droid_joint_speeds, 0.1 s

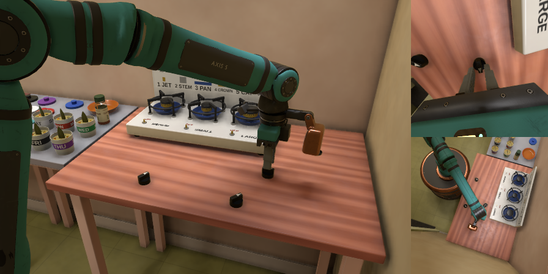R joints 20 11 102 0 67 54, 708 -231 45, 0 0 -100, 96 27 0, 22. Camera 45 -569 522, 67 56 -48, 63 -77 -2

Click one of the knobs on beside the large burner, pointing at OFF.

[0.01, 0.03, 0.05, 0.00, -0.08, -0.01, 0.80]
